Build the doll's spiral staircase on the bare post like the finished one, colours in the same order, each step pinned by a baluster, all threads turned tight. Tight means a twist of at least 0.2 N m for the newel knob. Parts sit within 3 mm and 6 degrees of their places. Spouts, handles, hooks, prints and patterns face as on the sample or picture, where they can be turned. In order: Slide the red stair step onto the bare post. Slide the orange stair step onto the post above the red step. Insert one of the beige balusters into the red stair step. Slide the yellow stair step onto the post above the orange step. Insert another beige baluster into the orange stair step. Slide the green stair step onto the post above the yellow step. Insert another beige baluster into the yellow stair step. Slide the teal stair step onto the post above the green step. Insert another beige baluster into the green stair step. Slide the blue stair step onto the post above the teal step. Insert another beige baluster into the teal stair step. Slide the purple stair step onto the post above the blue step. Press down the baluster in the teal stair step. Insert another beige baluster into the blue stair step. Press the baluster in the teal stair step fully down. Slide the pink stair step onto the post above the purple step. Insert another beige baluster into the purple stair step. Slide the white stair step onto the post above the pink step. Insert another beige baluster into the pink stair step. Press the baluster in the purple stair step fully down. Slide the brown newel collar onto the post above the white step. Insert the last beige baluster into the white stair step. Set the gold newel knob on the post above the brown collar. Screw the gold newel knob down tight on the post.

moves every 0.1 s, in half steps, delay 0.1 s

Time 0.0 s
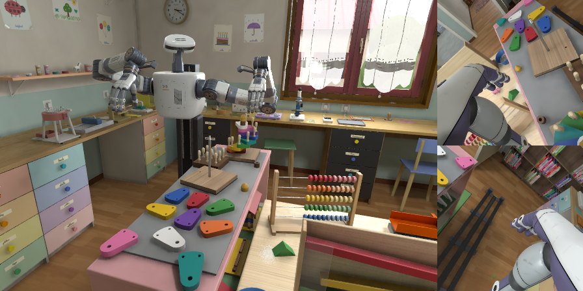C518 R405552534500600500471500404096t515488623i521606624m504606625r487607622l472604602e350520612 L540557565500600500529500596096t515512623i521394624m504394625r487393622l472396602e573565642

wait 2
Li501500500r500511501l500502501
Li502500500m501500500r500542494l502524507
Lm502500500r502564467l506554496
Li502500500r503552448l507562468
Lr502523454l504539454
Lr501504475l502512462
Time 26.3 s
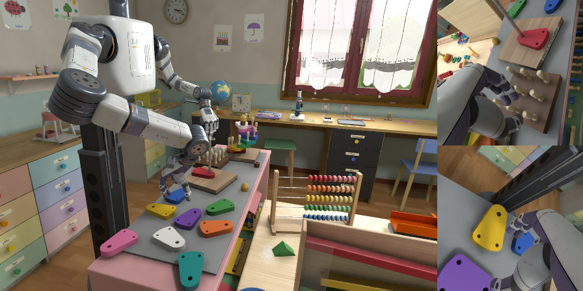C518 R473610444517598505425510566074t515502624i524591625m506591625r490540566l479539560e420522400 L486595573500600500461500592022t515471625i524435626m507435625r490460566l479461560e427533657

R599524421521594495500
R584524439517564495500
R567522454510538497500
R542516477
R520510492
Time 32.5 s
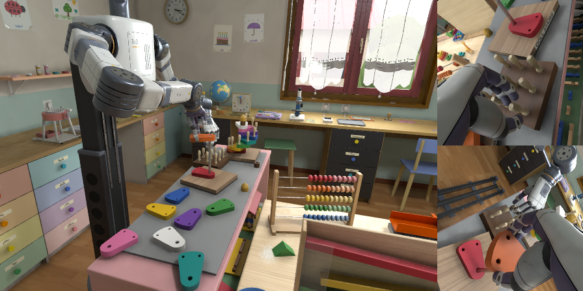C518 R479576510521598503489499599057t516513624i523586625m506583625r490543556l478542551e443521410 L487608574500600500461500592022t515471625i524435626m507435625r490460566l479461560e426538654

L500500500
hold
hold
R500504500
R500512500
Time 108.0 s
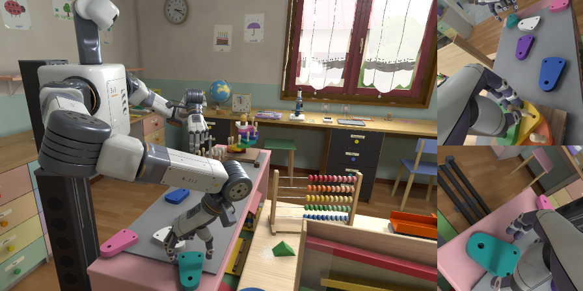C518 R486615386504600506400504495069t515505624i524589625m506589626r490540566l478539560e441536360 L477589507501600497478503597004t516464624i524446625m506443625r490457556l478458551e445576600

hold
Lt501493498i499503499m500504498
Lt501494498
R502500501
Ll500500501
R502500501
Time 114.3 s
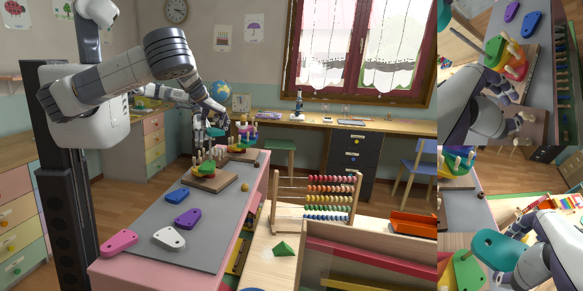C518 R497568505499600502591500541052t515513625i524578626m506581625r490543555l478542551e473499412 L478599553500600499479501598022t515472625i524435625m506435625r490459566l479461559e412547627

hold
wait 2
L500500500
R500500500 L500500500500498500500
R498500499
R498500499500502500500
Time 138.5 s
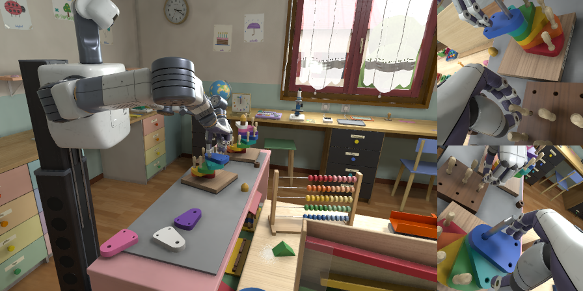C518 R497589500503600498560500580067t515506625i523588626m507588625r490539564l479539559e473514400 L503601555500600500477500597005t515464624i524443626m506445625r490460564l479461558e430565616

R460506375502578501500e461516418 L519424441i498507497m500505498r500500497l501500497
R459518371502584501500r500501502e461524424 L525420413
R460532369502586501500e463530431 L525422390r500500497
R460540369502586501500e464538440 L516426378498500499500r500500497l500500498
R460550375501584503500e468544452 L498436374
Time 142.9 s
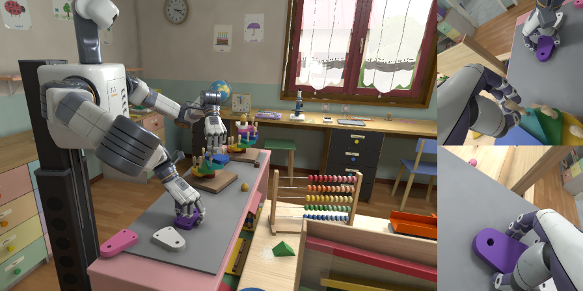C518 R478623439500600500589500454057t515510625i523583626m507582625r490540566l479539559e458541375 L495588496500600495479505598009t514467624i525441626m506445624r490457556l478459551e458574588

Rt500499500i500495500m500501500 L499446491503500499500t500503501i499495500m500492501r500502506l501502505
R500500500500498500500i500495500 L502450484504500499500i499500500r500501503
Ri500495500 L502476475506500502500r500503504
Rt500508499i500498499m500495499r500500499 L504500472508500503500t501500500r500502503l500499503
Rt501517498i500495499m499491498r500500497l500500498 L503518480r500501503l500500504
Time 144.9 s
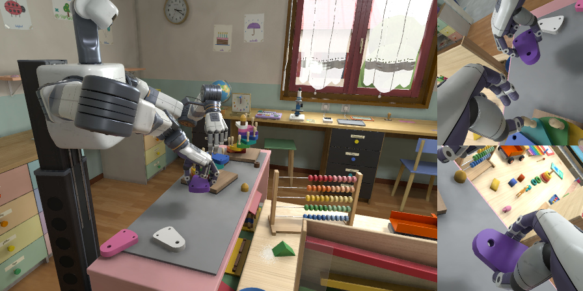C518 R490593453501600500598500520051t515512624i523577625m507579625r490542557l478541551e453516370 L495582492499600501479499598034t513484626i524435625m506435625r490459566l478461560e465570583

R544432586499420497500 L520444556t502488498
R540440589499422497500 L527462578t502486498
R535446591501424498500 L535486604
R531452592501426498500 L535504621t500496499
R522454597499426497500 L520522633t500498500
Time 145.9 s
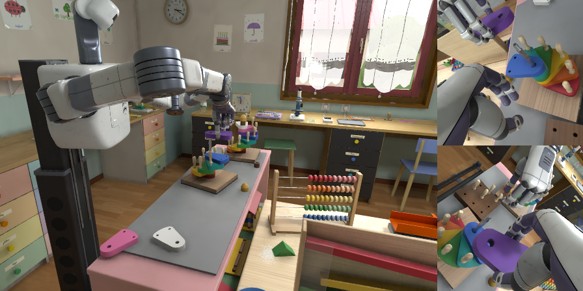C518 R502568501503600500505500600051t515512624i523577625m507579625r490542556l478542551e474511403 L500584545500600500478500598021t515471625i524435625m506435625r490459566l478461560e433562617

R494498557501476498500 L463570574
R496504541501486498500 L477562547
R500508523 L490544522
R503510510 L497526508
R501506503 L500510500
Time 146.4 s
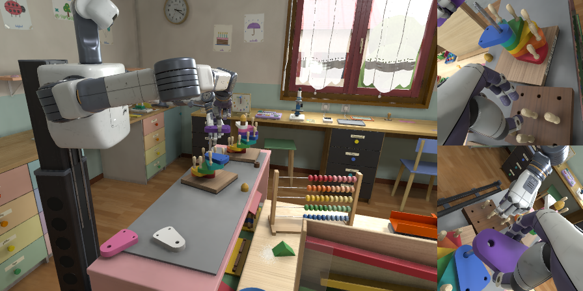C518 R501568514504600501489499599051t515512624i523577625m507579625r490542556l478542551e477514413 L493599559500600500478500598021t515471625i524435625m506435625r490459566l478461560e420558623

hold
R498500499
L500500500
hold
hold
hold
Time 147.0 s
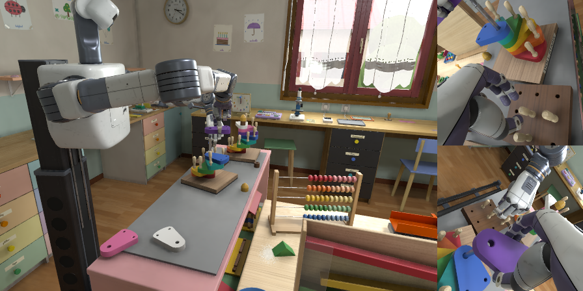C518 R501569514504600501489499599051t515512624i523577625m507579625r490542556l478542551e477514413 L493600559500600500478500598021t515471625i524435625m506435625r490459566l478461560e420558623

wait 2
R498504499
R498508499498498499500
R497516501499498497500
R497522501499496497500
R497528501
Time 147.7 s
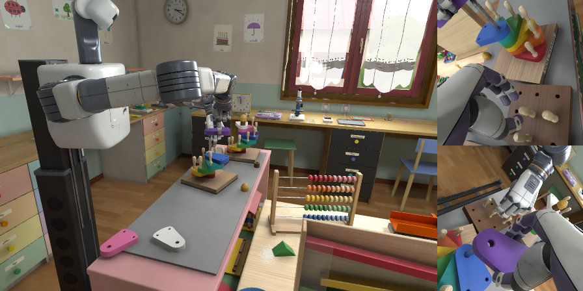C518 R501572514506600500488500599051t515512624i523577625m507579625r490542556l478542551e478515413 L493600559500600500478500598021t515471625i524435625m506435625r490459566l478461560e420558623

R500530500e502510501
R500524500
R500514500
R500506500501500498500
hold
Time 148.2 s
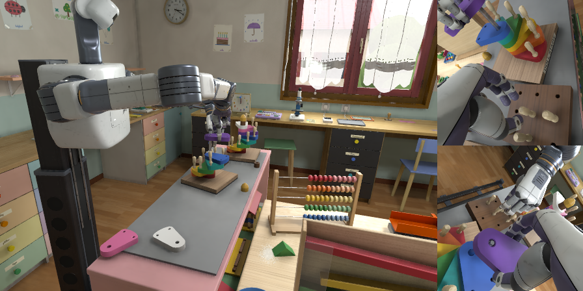C518 R501577514506600500487500599051t515512624i523577625m507580625r490542556l478542551e478517413 L493600559500600500478500598021t515471625i524435625m506435625r490459566l478461560e420558623

hold
hold
R500504500
R498512499
R498528499
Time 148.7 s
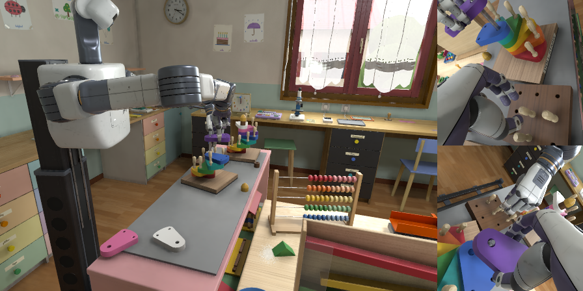C518 R501578514507600501487500599051t515512624i523577625m507580625r490542556l478542551e478518413 L493600559500600500478500598021t515471625i524435625m506435625r490459566l478461560e420558623

R500544500
R500552500
R498550499e503522503
R498540499e502514505
R498534499
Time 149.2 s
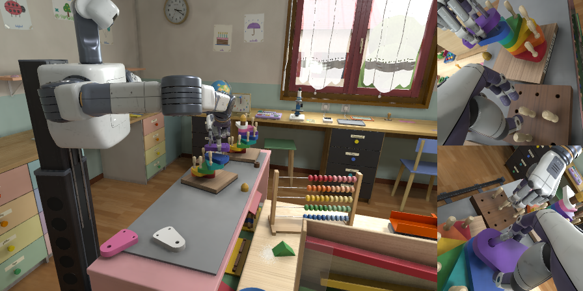C518 R501589514506600501487500599051t515512624i523577625m506580625r490542556l478542551e479523414 L493600559500600500478500598021t515471625i524435625m506435625r490459566l478461560e420558623

R500522500
R500512500
hold
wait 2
Rt500511499i500495500m500494499
Rt500501500i500500501m500499500
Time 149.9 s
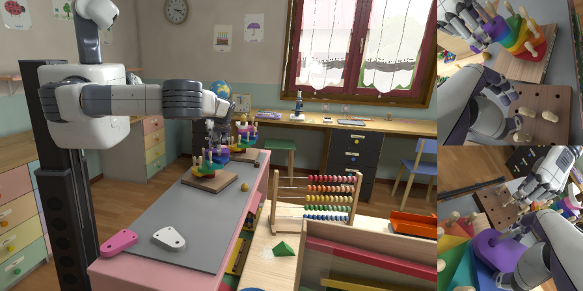C518 R501593514506600501487500599051t515512624i523577625m507580625r490542556l478542551e479525414 L493600559500600500478500598021t515471625i524435625m506435625r490459566l478461560e420558623

R500500500500498500500t500498500i500502500m500502500
Rt500496500i500504500m500504500
R500496500t500493500i500509500m500508500r500499502l500499501
R500488500i500509500r500497503l501497503 L501496498
R499464497t500498500i500506500m500504500r500498506l500499504 L511476487
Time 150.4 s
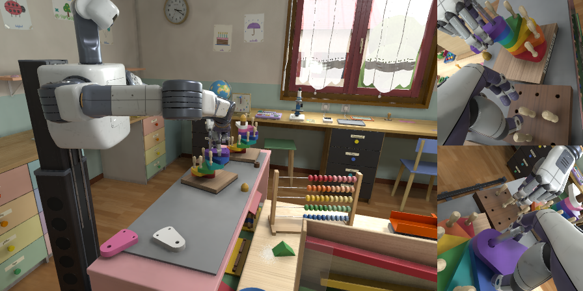C518 R501592514506600501486500599066t515505624i524586626m507587626r490541558l478541552e479525414 L493600559500600500478500598021t515471625i524435625m506435625r490459566l478461560e420558623

R498436495l500499503 L528456470
R492408487r500500503l500500506e490448481 L553448442
R483398475r500500502e483438471 L570450417
R473404456r500500502e476440455 L576454394
R461422442r500500502 L570460381
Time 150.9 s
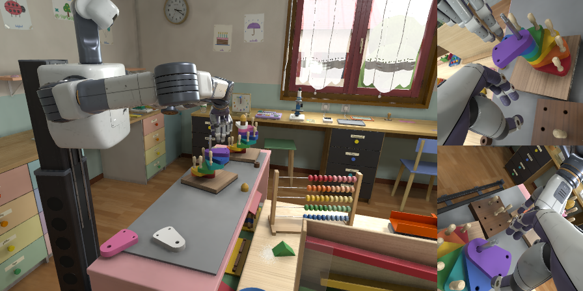C518 R498570509507600501486500599067t515506624i524588626m507588626r490540563l478540559e476513408 L506588543500600500478500598021t515471625i524435625m506435625r490459566l478461560e441566610

R449446422r500500502 L548466377
R438468406r500500502 L520472378
R428494391e437494392 L484480378
R423514383 L457482376
R418534379499496502500l501499500 L436486382
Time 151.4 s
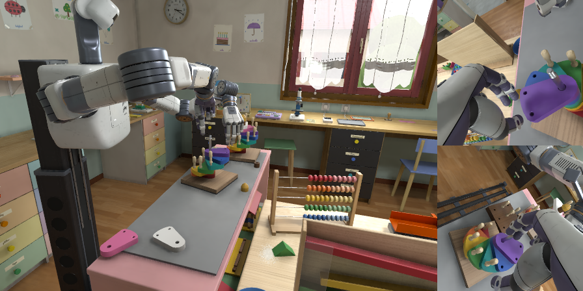C518 R482564484507600501486500599067t515506624i524588626m507588626r490540566l478540559e462510382 L509582512500600501478499598021t515471625i524435625m506435625r490459566l478461560e460568591

R420548380497490503500 L427490391
R423558383497476503500e408550407 L431500414
R425566384496464505500e406550419 L446504438
R425572388496456505500e407550433 L469506468
R425576388496454505500e406550443 L486504485
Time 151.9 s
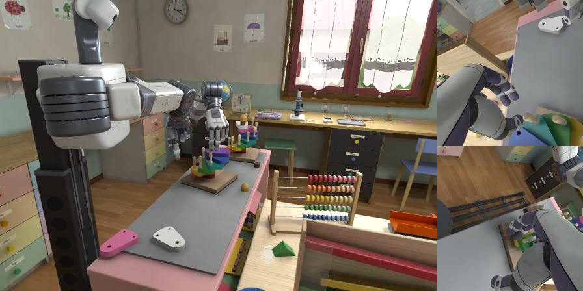C518 R462578454505600500465501594067t515506624i524588626m507588626r490540566l479539559e438522359 L495581491500600501478500597021t515471625i524435625m506435625r490459566l478461560e464572581

R427580391498452506500e411544458
R429584390498452506500 L498502499
R432586395498452506500
R433588395497454503500
R434590400497456503500
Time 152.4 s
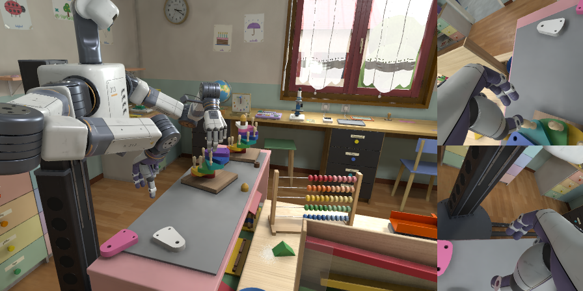C518 R444599427502600501431501572067t515506624i524588626m507588626r490540566l479539559e415532349 L494581491500600500478500597021t515471625i524435625m506435625r490459566l478461560e464572581

R439584408499460504500
R450572425499472504500
R465558443497484501500
R480536467497494501500
R493518485
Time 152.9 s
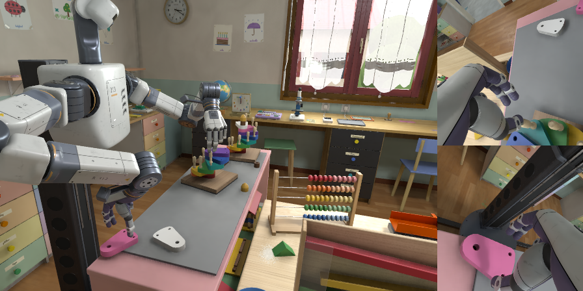C518 R433615410500600500417500556067t515506624i524588626m507588626r490540566l479539559e404534348 L494581491500600500478500598021t515471625i524435625m506435625r490459566l478461560e464572581

hold
hold
hold
L502512501
L504524501
L505526504
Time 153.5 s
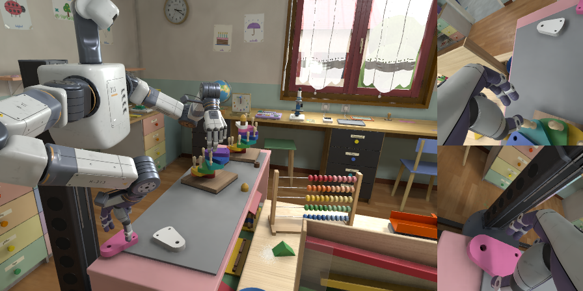C518 R433616409500600500417500556067t515506624i524588626m507588626r490540566l479539559e404534348 L494583491500600500478500598021t515471625i524435625m506435625r490459566l478461560e463573581

L505518504
R500502500 L504522501
L503526499
L506530500t499504501
L508534503t498505501
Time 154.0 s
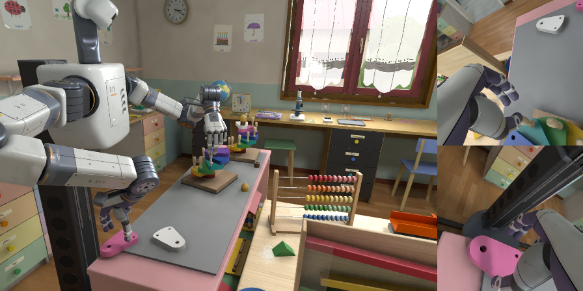C518 R432616409500600500417500556067t515506624i524588626m507588626r490540566l479539559e404534348 L495584491501600500478500598018t516468623i524435625m506435625r490459566l478461560e463573581

L507538505t498507502
L502540505t497508502
L503534503499500502500t497509503
L504526501t497511503
L506508502t497512504
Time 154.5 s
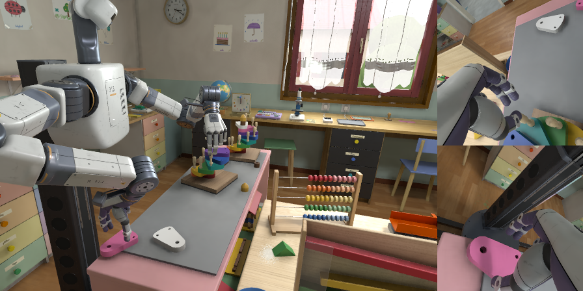C518 R432616409500600500417500556067t515506624i524588626m507588626r490540566l479539559e404534348 L494585491501600500478500598016t516466622i524435625m506435625r490459566l478461560e463573582

L506486506t497513503
L509460516t497512503
L513440530t499502500
L521444554t501495499
L529462578t502493498
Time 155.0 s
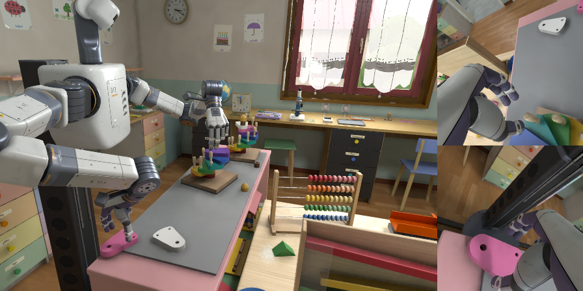C518 R433616409500600500417500556067t515506624i524588626m507588626r490540566l479539559e404534348 L497576496500600500478500598028t513478626i524435625m506435625r490459566l478461560e465568585

L536486606
L535504627
L521524642t500499500
L503538641
L482552638
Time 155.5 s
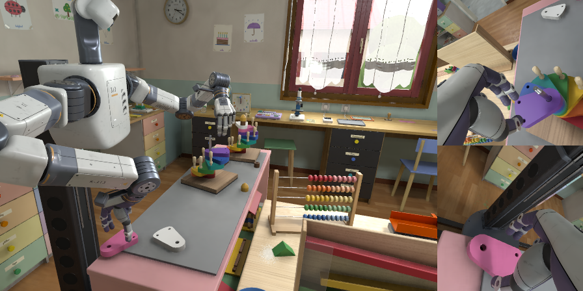C518 R433616409500600500417500556067t515506624i524588626m507588626r490540566l479539559e404534348 L503576525500600500478500598022t515472624i524435625m506435625r490459566l478461560e449565604

R500500500 L468562631
L461570616
L458574600e397464563
L467570569
L481560542
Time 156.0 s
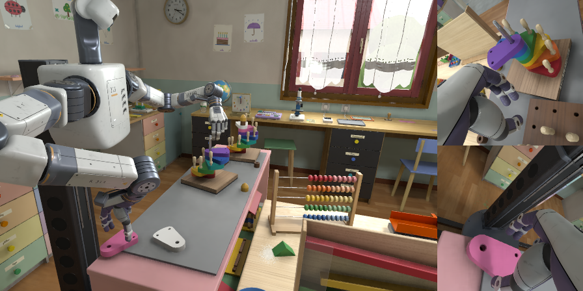C518 R433616409500600500417500556067t515506624i524588626m507588626r490540566l479539559e404534348 L494593556500600500478500598022t515472624i524435625m506435625r490459566l478461560e423559622

L491542518
L498522506
L500508500
hold
hold
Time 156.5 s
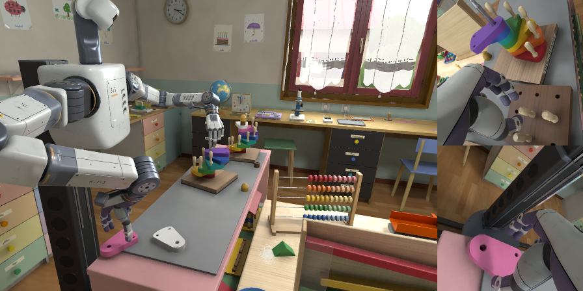C518 R433616409500600500417500556067t515506624i524588626m507588626r490540566l479539559e404534348 L493600559500600500478500598022t515472624i524435625m506435625r490459566l478461560e420559623

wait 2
L501494496
L513476488
L527458472
L552448444
L572450417
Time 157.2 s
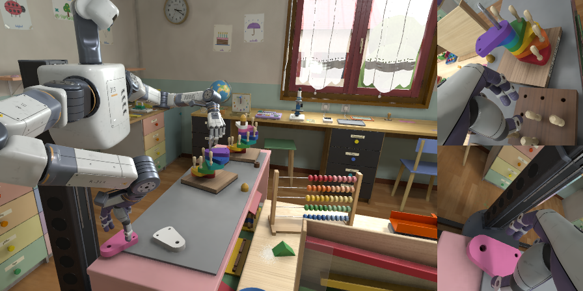C518 R433616409500600500417500556067t515506624i524588626m507588626r490540566l479539559e404534348 L496594555500600500478500598022t515472624i524435625m506435625r490459566l478461560e428563618

L580456395
L572462383
L548468379
L520472380
L488478379
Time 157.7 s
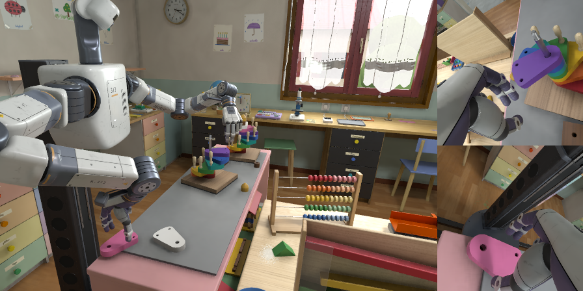C518 R433616409500600500417500556067t515506624i524588626m507588626r490540566l479539559e404534348 L513584528499600500478500598022t515472624i524435625m506435625r490459566l478461560e455568597

L461482378
L438488382
L425492390
L430498411
L446502436
